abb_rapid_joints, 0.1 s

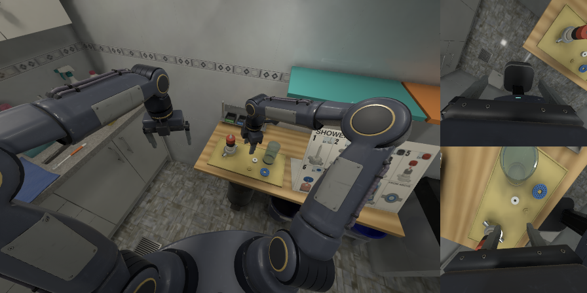R joints 15 33 31 92 -39 69 -66, 494 -198 133, 0 0 -100, -99 -12 0, 56. L joints -27 19 -2 88 -18 82 29, 431 115 273, 0 0 -100, 0 -100 0, 110. Torso joints 521. Base. Camera 50 -10 681, 64 -8 -76, -12 -99 0
T_ROB_R: MoveAbsJ [14.9,33.4,30.7,92.0,-39.3,68.5,-66.5], vmax, fine, tool0;
T_ROB_R: g_MoveTo 55.8;
T_ROB_L: MoveAbsJ [-26.7,19.0,-1.6,88.0,-17.7,82.3,28.9], vmax, fine, tool0;
T_ROB_L: g_MoveTo 110.0;
Set_torso [520.7];
Set_base [0.0,0.0,0.0];

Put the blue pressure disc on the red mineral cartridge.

T_ROB_R: MoveAbsJ [21.3,29.9,31.0,100.3,-40.0,62.7,-73.9], vmax, fine, tool0;
Set_base [0.0,0.1,0.0];
